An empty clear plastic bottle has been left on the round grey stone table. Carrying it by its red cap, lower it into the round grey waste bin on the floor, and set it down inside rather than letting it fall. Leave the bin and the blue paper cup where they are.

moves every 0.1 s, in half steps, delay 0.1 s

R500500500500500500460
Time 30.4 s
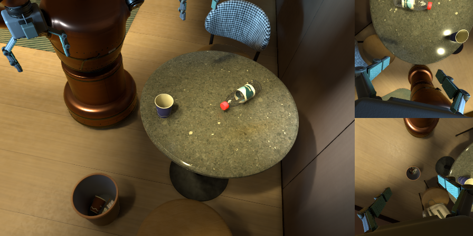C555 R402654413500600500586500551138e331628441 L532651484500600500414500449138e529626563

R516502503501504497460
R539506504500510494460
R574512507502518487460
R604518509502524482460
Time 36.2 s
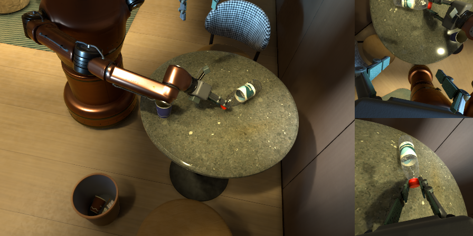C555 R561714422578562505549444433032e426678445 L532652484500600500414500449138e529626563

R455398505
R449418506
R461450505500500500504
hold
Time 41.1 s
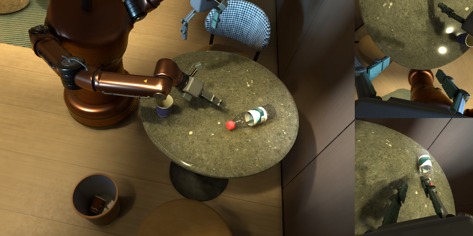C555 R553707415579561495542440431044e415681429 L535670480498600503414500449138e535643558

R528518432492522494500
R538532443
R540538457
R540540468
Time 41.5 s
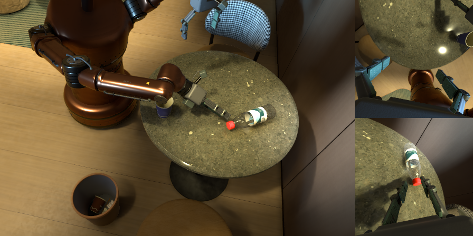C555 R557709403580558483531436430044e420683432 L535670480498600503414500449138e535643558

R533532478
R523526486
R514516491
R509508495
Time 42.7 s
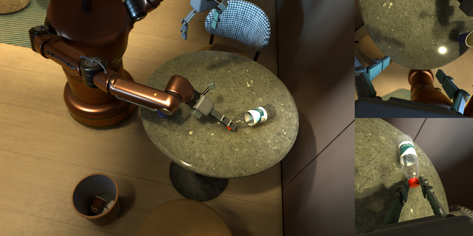C555 R564717398580558481530436430032e431692441 L535670480498600503414500449138e535643558

hold
hold
R498480501
R496458501
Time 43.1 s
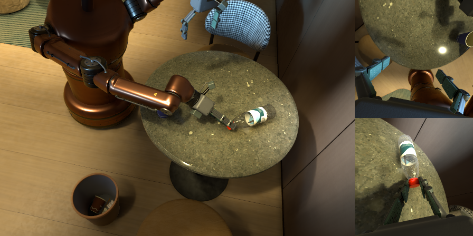C555 R564717398580558481530436430032e431692441 L535670480498600503414500449138e535643558

R485422505
R471398508
R456396508
R448412509
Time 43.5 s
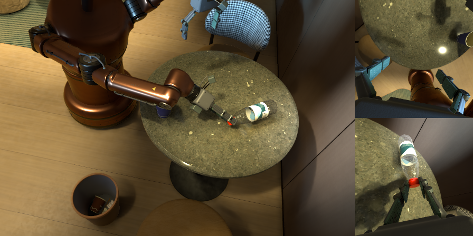C555 R562707399580557481530435430032e430686441 L535670480498600503414500449138e535643558

R458444508500498500500
hold
hold
hold
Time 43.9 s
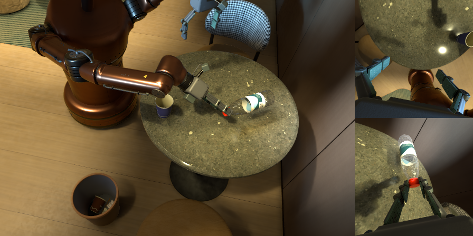C555 R556696400580557481530435430032e421678435 L535670479498600503414500449138e535643558

hold
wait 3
R499496503
hold
hold
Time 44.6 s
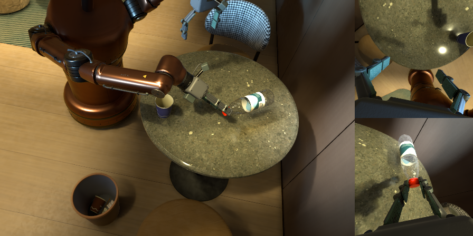C555 R556696400580557481530435430032e421678435 L535670479498600503414500449138e535643558

hold
hold
R479488488
R457476472
R425460453
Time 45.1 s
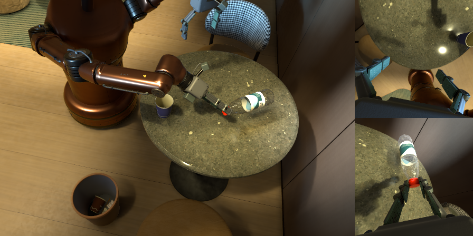C555 R555695400580557481530435430032e421678435 L535670479498600503414500449138e535643558

R401452443
R384452442
R374454445
R370460451e375474449
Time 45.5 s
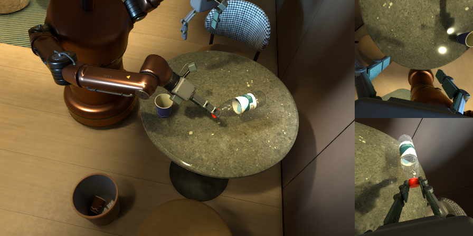C555 R541688391580557481530435430032e407674426 L535670479498600503414500449138e535643558

R367464456503500501500
R363470464508504504500
R360476467515508508500
R358482472523512511500
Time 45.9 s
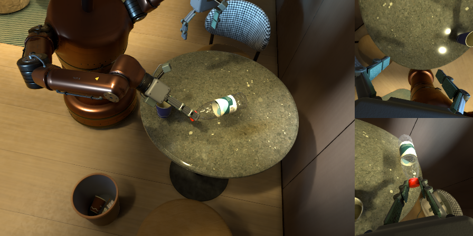C555 R520682384580557481529436429032e386670418 L535670479498600503414500449138e535643558

R357490476526516514500
R356498481529520518500
R356504487529522518500
R355512490531522517500
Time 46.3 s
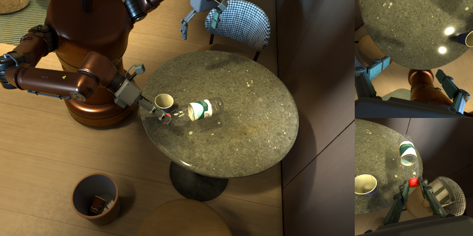C555 R496680379574565482527447419032e369667416 L535670479498600503414500449138e535643558

R356520493529522518500e407490506
R357530495529524518500e408490510
R358536499527524518500
R361544502527524518500
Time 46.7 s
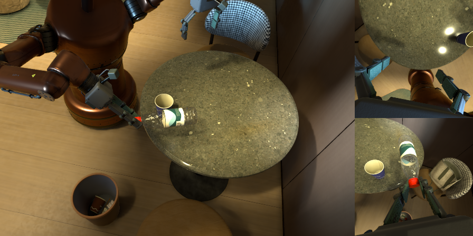C555 R472683378566574484520463409032e353665417 L535670479498600503414500449138e535643558

R364554503527524518500
R369564506527526518500
R374572507525528519500
R379582509523528520500
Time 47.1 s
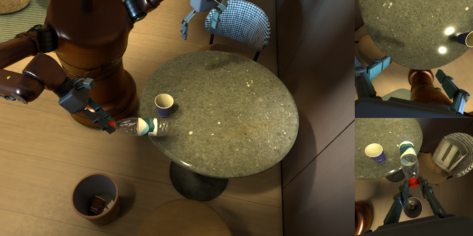C555 R450691378556582487509478403032e337667419 L535670479498600503414500449138e535643558

R383588510523528520500
R392596511522528520500e437518519
R398602511522528520500e441518520
R407608512520528521500e451514518
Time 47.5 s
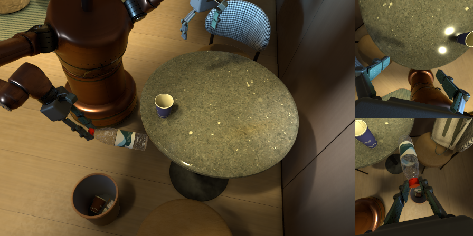C555 R430705379546588490494491401032e324671422 L535670479498600503414500449138e535643558

R413614512519530519500
R422620512517530520500
R430626511517530520500
R438628510515530520500
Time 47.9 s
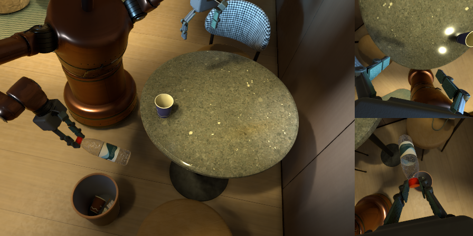C555 R416724381534594493478501403032e316674425 L535670480498600503414500449138e535643558

R444632510513530521500
R450634508513532521500
R458636508511532521500e513518487
R465638508511532521500
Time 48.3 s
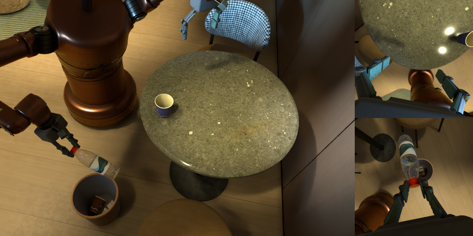C555 R406746383522598496461505408032e314678425 L535670479498600503414500449138e535643558

R472638505509532520500
R479640505509532520500
R482642504507532521500
R487642504506530519500e559540463
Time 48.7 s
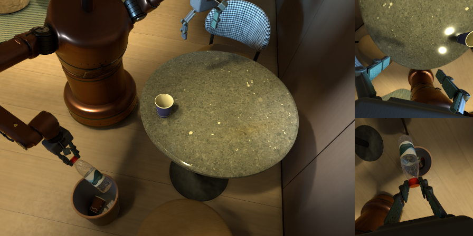C555 R401769383509600500444505418032e319682421 L535670480498600503414500449138e535643558

R491642503504526518500e562544464
R494642502502518512500e557550468
R496642501e546558474
R499642503e539562478
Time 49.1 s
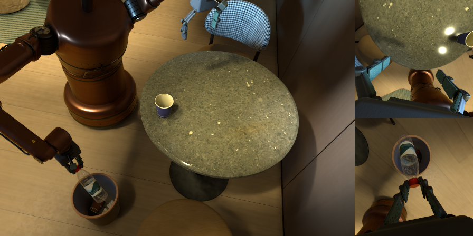C555 R399793384498600503431501427032e329689415 L535670480498600503414500449138e535643558

R497640503
R497642503
R497642503
R496642506
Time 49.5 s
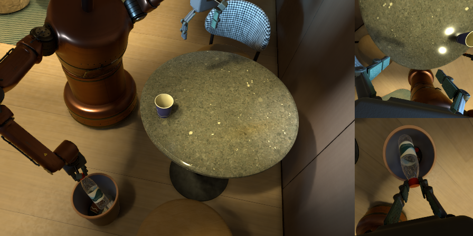C555 R399817384497600503430500429032e335701411 L535670479498600503414500449138e535643558

R496640506
R496640506e542588499
R496640506
R495630504
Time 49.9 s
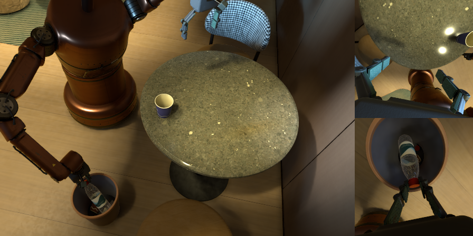C555 R398841385498600503430501428032e342715410 L535670479498600503414500449138e535643558

R495618504
R497596503
R499576503
R498554501
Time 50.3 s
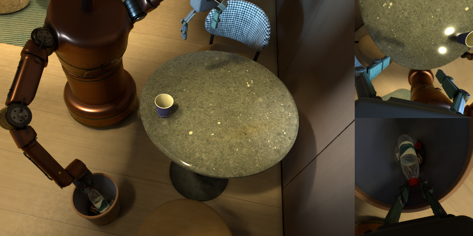C555 R397862386498600503430501428032e348731412 L535670479498600503414500449138e535643558

R498538501
R500520500
hold
hold
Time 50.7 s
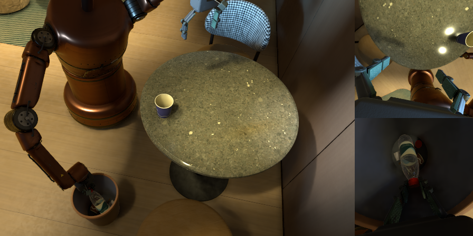C555 R397870386498600502430500428032e350737413 L535670479498600503414500449138e535643558

hold
R500500500500500500511
hold
hold
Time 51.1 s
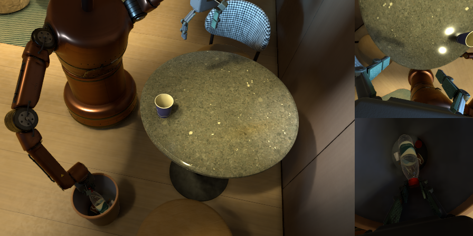C555 R397870386498600502430500428034e350737413 L535670479498600503414500449138e535643558

R500498500
R500496500
R500480500
R500462500
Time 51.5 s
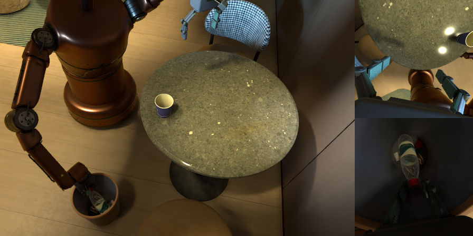C555 R397870386498600502430500428043e350737413 L535670479498600503414500449138e535643558

R500434500
R499412498
R500392500e472412484
R500378500
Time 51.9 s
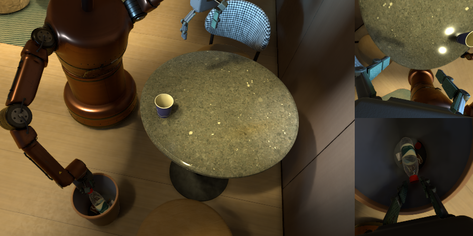C555 R397859386498600502430500428043e347730412 L535670479498600503414500449138e535643558

R500370500
R500368500
R500368500
R500370500501500502532
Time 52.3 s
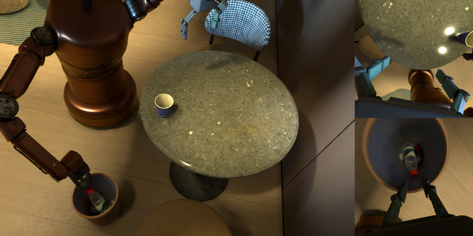C555 R397838385498600502430500428043e341714410 L535670479498600503414500449138e535643558

R500384500
R501404502e475444508
R501440502e485466505
R500470500502500499500e494482502
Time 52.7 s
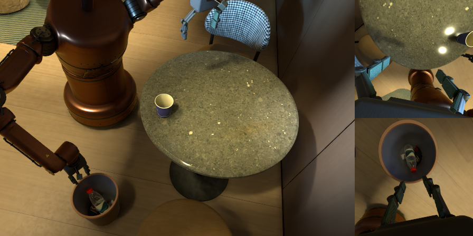C555 R397819386498600501430499428061e335702411 L535670479498600503414500449138e535643558

hold
hold
R500498500
hold
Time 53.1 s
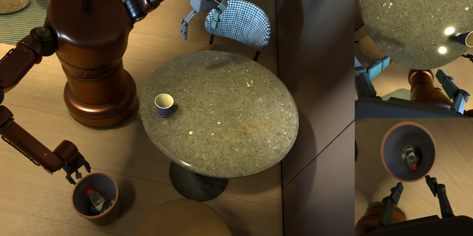C555 R397817385498600502430500428075e334700412 L535670479498600503414500449138e535643558

hold
hold
hold
hold
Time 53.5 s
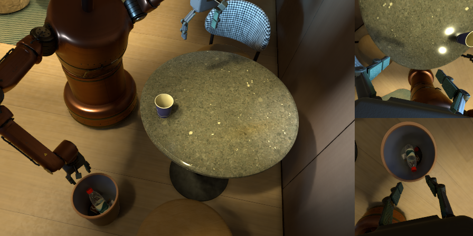C555 R397817386498600502430500428075e334700412 L535670479498600503414500449138e535643558

hold
hold
hold
hold
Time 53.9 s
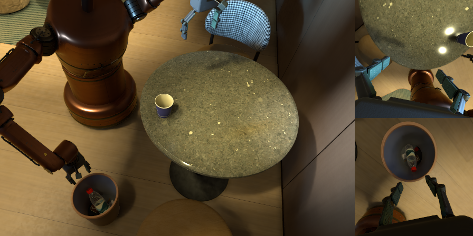C555 R397817386498600502430500428075e334700412 L535670479498600503414500449138e535643558

done
